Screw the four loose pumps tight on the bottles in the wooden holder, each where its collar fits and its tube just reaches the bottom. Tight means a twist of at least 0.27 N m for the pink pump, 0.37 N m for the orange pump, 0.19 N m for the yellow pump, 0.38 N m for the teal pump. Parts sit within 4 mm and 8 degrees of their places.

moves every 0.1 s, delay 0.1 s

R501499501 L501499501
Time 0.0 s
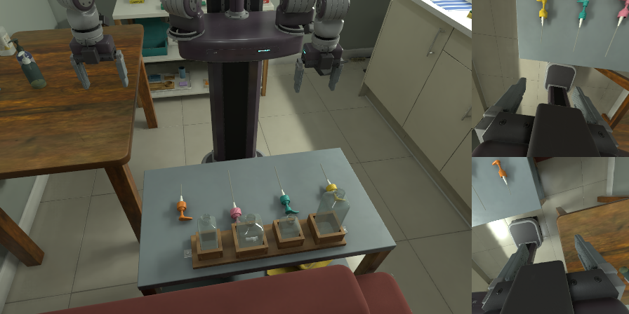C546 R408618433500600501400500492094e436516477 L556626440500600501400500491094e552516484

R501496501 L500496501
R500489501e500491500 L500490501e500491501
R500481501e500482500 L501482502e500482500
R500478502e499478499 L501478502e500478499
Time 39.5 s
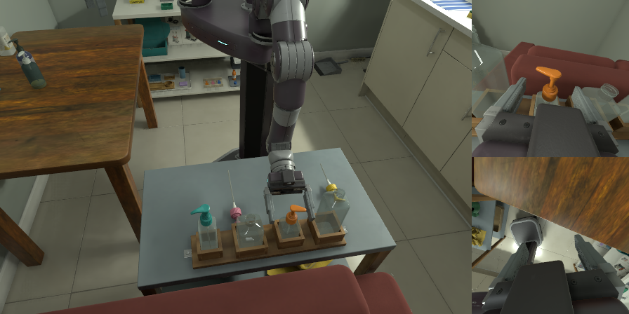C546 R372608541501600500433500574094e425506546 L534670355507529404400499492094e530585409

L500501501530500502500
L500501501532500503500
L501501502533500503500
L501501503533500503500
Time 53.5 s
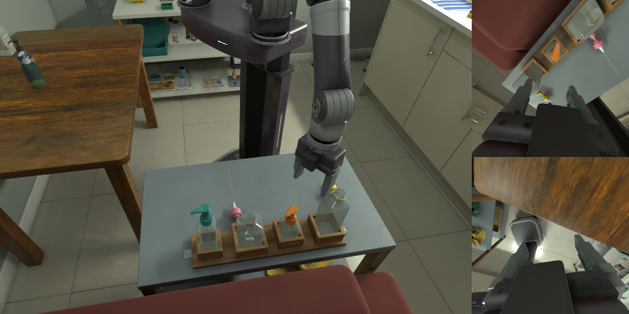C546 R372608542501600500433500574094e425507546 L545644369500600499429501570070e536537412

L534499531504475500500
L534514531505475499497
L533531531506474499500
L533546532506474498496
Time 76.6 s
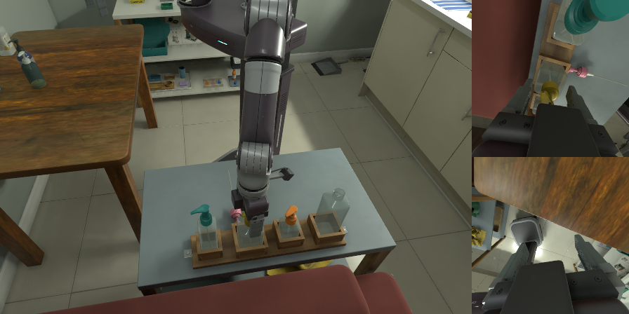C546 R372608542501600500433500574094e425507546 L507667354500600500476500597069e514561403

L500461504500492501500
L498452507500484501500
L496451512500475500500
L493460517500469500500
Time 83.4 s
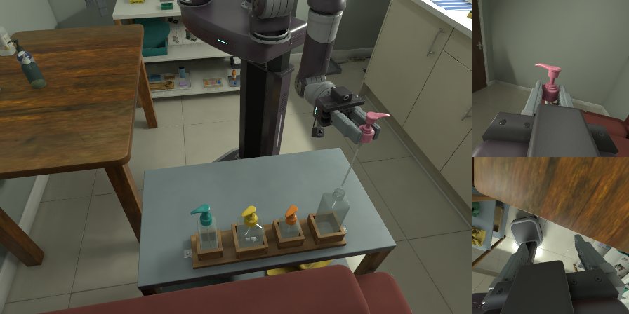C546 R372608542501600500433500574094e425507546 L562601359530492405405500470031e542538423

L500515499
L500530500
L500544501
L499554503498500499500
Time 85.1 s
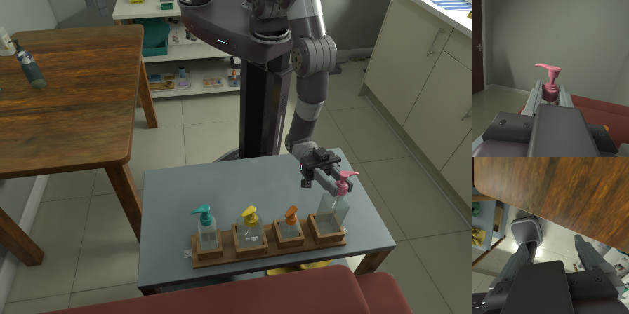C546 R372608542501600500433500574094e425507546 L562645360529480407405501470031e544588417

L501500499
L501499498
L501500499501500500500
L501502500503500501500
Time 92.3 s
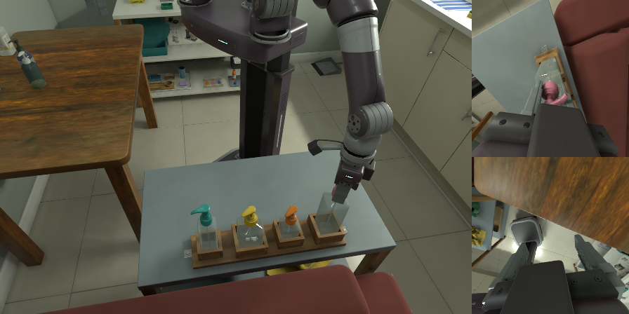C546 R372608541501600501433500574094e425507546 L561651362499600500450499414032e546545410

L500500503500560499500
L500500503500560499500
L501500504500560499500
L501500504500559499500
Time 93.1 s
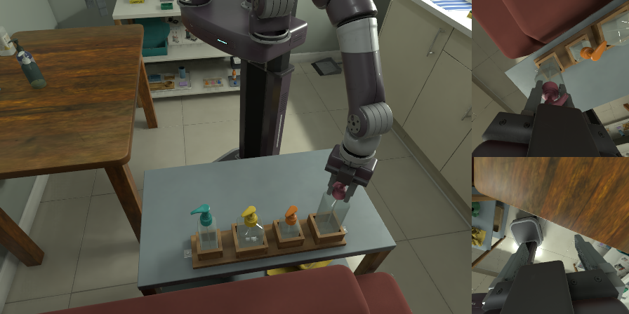C546 R372608541501600500433500574094e425507546 L561652363499600500422499562032e546546410

L502500502500559499500
L502500502500559499500
L502500502500559498500
L502500502499559498500
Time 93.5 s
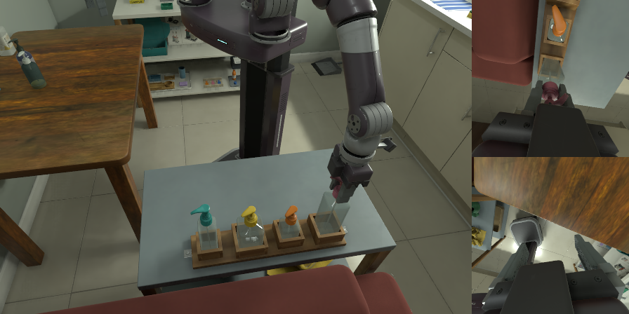C546 R372608542501600500433500574094e425507546 L561652363499600500496500600032e546546410

L502500501500559499500
L501500501500560498500
L501500501499555499500
L501500501499535499500
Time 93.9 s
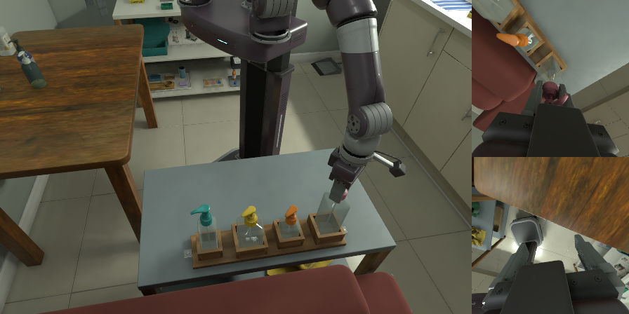C546 R372608541501600500433500574094e425507546 L561652363499600500573500569032e546546410

L501500501500514499540
L501500501500503499540
L501499501499500500540
hold
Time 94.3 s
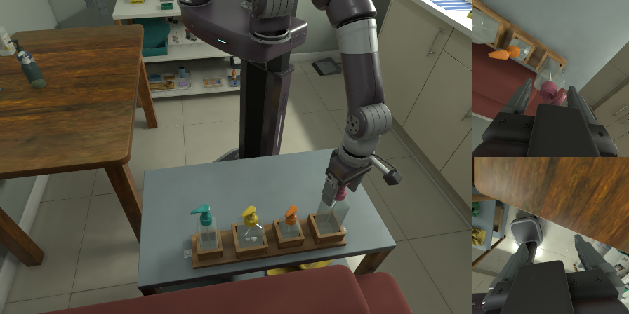C546 R372608541501600500433500574094e425507546 L561652363500600500586500551077e546546410

hold
hold
hold
hold
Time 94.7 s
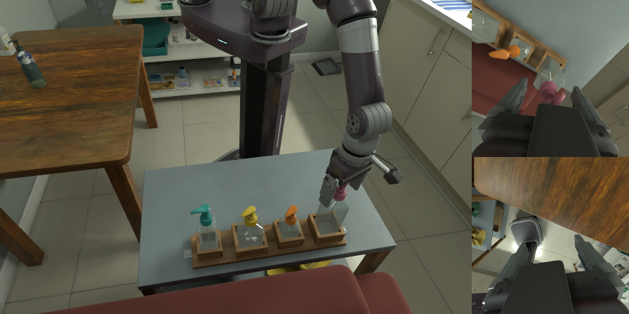C546 R372608541501600500433500574094e425507546 L561652363500600500586500552089e546546410

L500499501500475500500
L500499501500450500500
L500499501500439501500
L500499501500438501500
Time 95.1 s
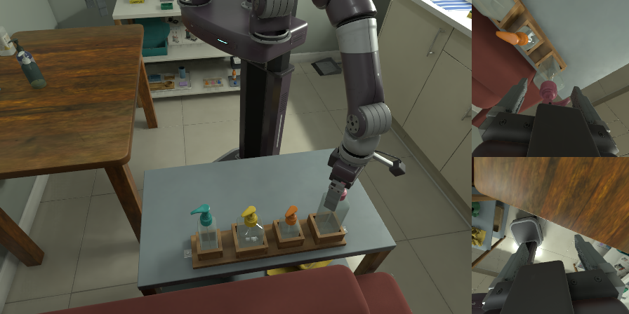C546 R372608541501600500433500574094e425507546 L561652363500600500554500584089e546546410

L500499501500439501500
L500499501500438500500
L500498501500439500500
L500498501500438501500
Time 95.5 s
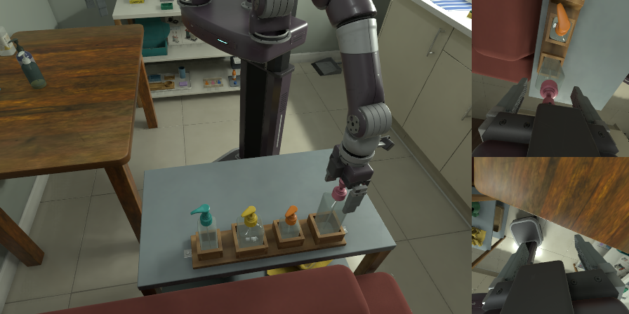C546 R372608541501600500433500574094e425507546 L561652363500600500469500595089e546546410

L500499501500438501500
L500499501500439501500
L500499501500439500500
L500499501500438500500
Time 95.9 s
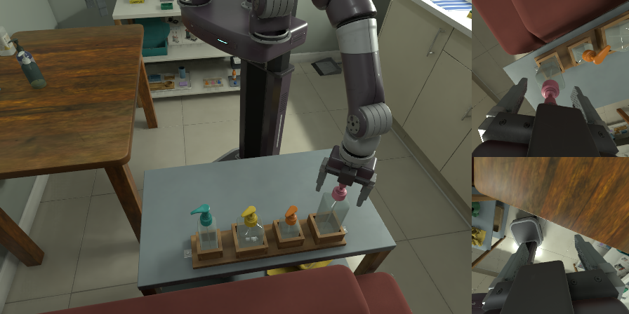C546 R372608541501600500433500574094e425507546 L561652363500600500407500536089e546546410

L500499501500438501500
L500499502499439501500
L500499502500439500500
L500499501500438501500
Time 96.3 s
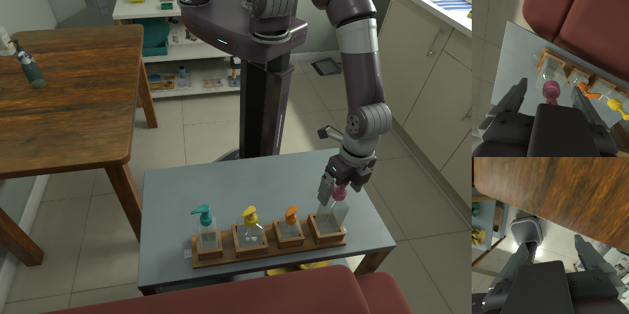C546 R372608541501600500433500574094e425507546 L561652363500600500413500450089e546546410

L500499501499437501500
L500499501500438501500
L500498501500439500500
Re500501500 L500498501500439500500e501497498
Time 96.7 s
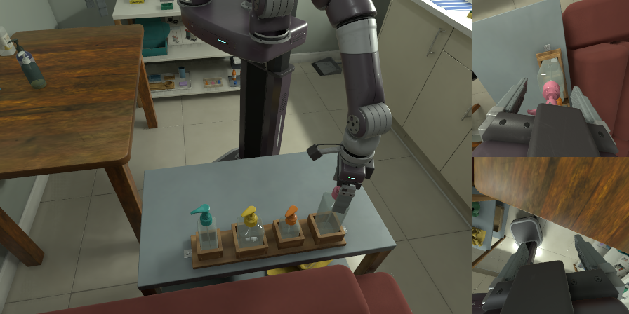C546 R372608541501600500433500574094e425507546 L561652363500600500486500401089e546546410

L500499502499439501500
L501499501499438501500
L501499501500439500500
L500499501500438500500
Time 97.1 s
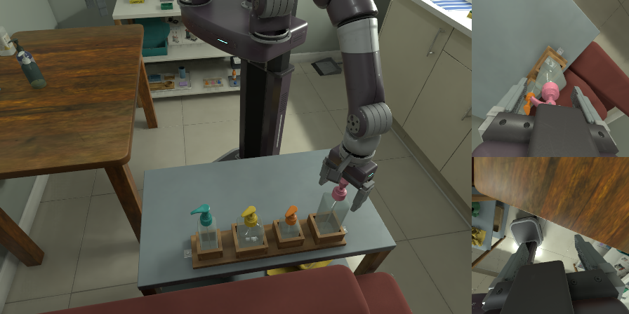C546 R372608541501600500433500574094e425507546 L561652363500600500568500426089e546546410

L499499501500439500500
L500499501499442501460
L500499501499463501460
L500498501500486500460
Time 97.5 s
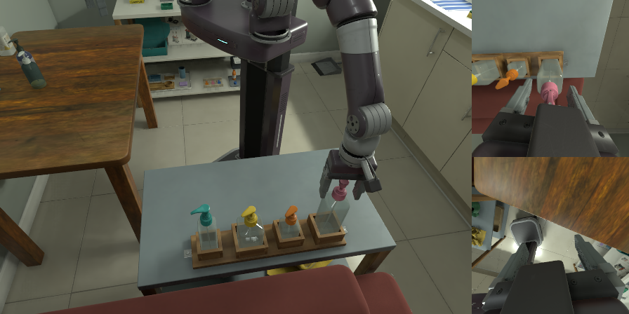C546 R372608541501600500433500574094e425507546 L561652363500600500600500501056e546546410

L500498501500498500460
L500499501500500500490
L500499501500501500490
L500499501500505500490
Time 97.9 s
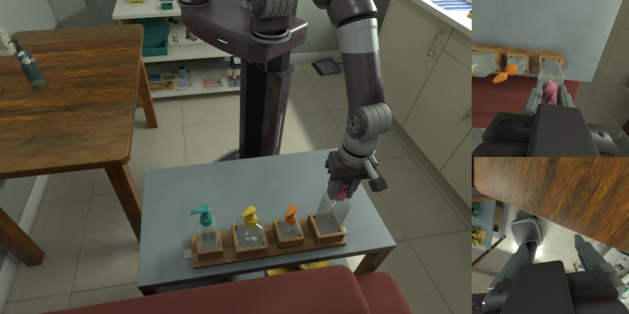C546 R372608541501600500433500574094e425507546 L561652363500600500600500506032e546546410

L500499501500523500500
L500499501500543499500
L500499502500554499500
L501499502500556500500
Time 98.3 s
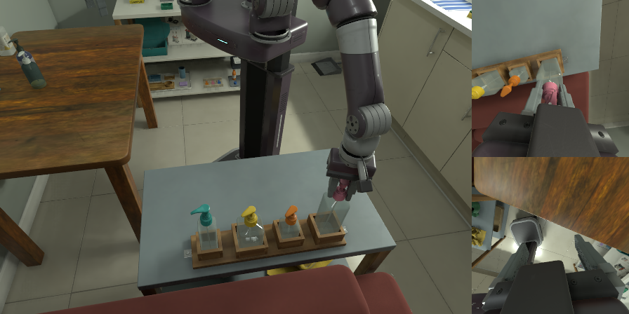C546 R372608541501600500433500574094e425507546 L561652363500600500594500465032e546546410

L501499501500556500500
L500499501500556499500
L500499502500557499500
L500499502500557499500
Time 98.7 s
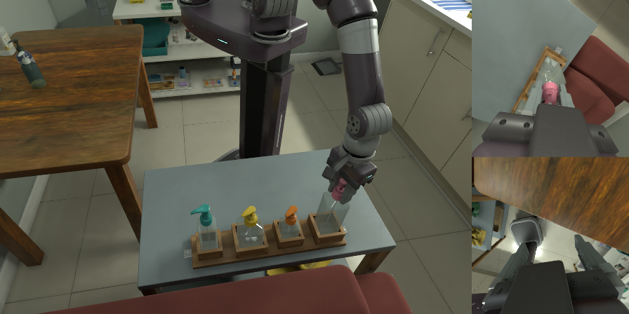C546 R372608541501600500433500574094e425507546 L561652363499600500539500408032e546546410

L500499502500557499500
L499499503500557499500
L500499503500556499500
L500499504500556498500
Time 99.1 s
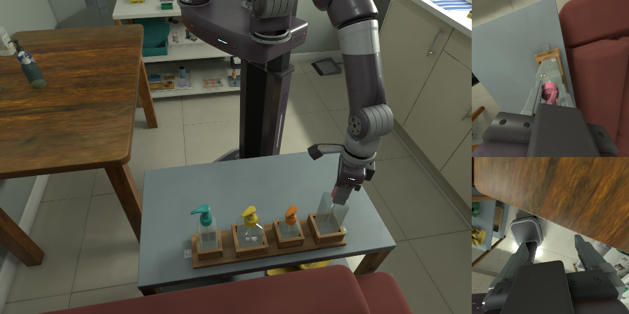C546 R372608541501600501433500574094e425507546 L561652362499600500460500409032e547546410

L500499504499556498500
L500499504500556498500
L500499504500557499500
L500499505500557499500
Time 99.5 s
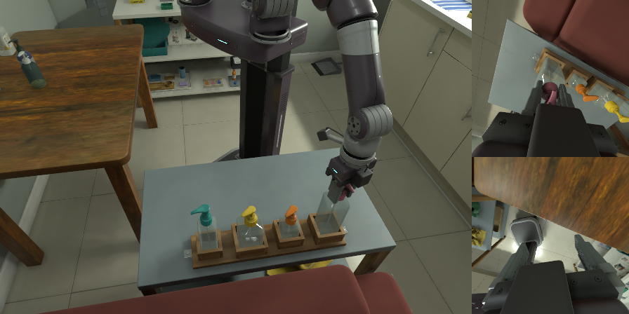C546 R372608541501600501433500574094e425507546 L561652362499600500406499465032e546546410

L501499505500557498500
L501499505500554498500
L501498504500536499500
L501498503501515499500
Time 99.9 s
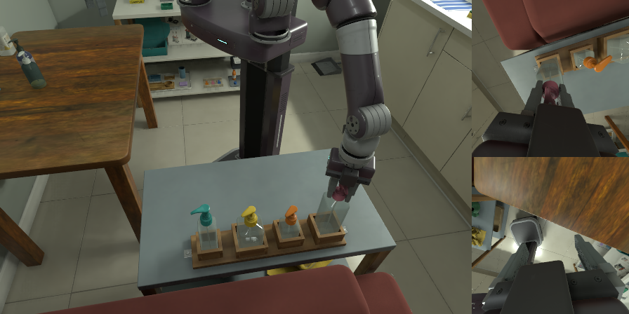C546 R372608542501600500433500574094e425507546 L561653363499600499408500538032e546546410

hold
hold
L501499502500499500500
L501499502500494500500
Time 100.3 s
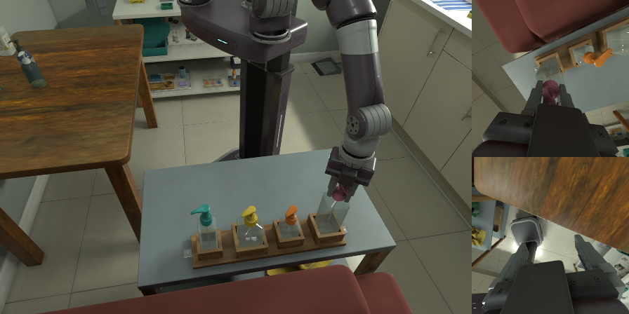C546 R372608541501600500433500574094e425507546 L561653363500600500409500542031e546546410

L501499502500493500500
L500498501500494500538
hold
hold
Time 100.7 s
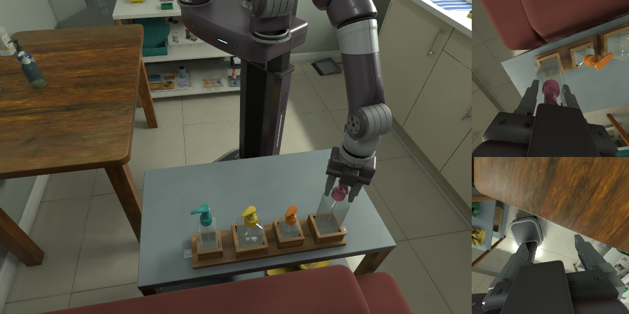C546 R372608541501600500433500574094e425507546 L561652363499600500406499535061e546546410

hold
L500498501500500500507
L500492501
L500483501499500500511
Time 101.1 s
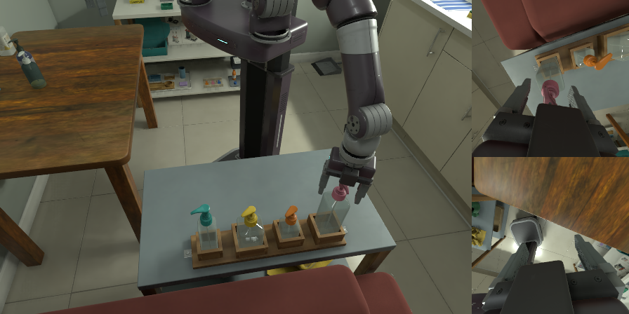C546 R372608541501600500433500574094e425507546 L561652363500600500406499535076e546546410

L500470502
L500461503500500500507
L499456505
L498458510
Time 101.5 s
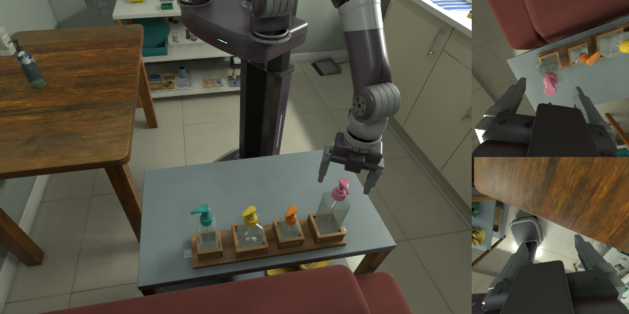C546 R372608541501600500433500574094e425507546 L561639363500600499406500535094e545539413

L493467524
L489478538
L485489547
L485495548
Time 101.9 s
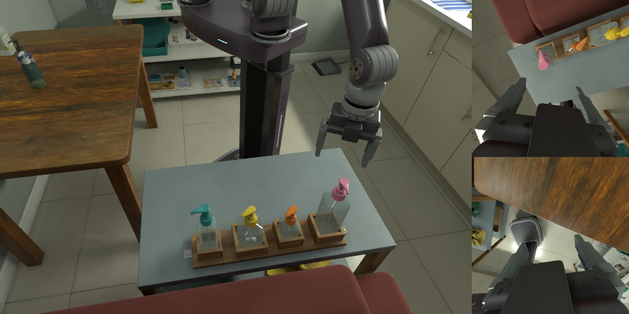C546 R372608541501600501433500574094e425507546 L558628374500600499406500535094e543525422

L487499540
L492500529
L496500516
hold
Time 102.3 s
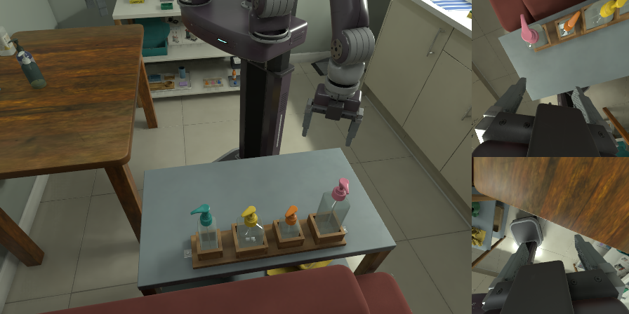C546 R372608542501600500433500574094e425507546 L553627389500600499406500535094e540517431

hold
hold
hold
hold
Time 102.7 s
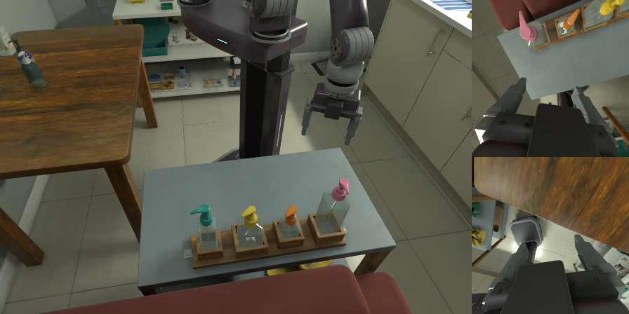C546 R372608542501600500433500574094e425507546 L553627389500600500406500535094e540517432

hold
hold
hold
hold
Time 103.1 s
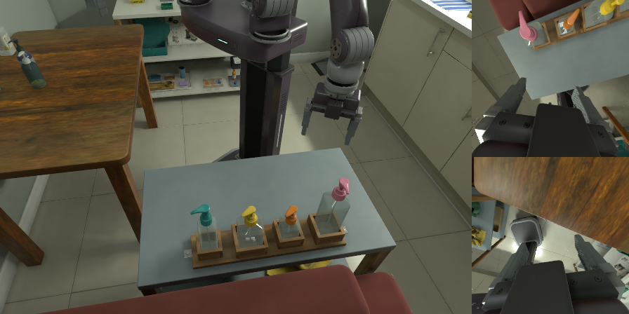C546 R372608542501600500433500574094e425507546 L553627389500600500406500535094e540517432

hold
hold
hold
hold
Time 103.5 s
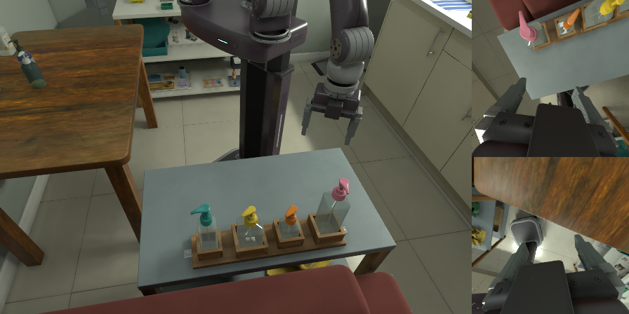C546 R372608542501600500433500574094e425507546 L553627389500600500406500535094e540517432

done
